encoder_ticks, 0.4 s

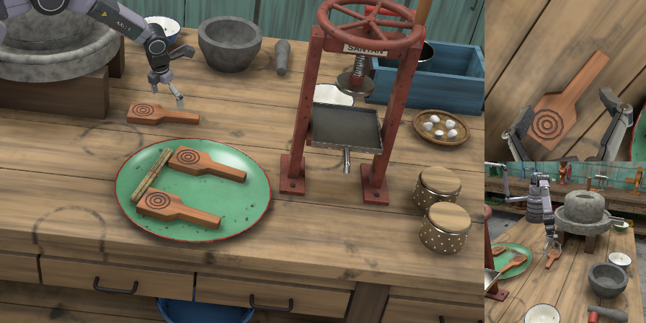R joints 16 75 54 9 38 -30, 620 -153 61, 25 3 -97, 13 -99 0, 84. Camera -278 -1335 1078, 55 55 -63, 75 -65 9
2226,2898,2665,2154,2479,1710,84

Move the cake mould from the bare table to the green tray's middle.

2210,2897,2670,2055,2460,1989,84
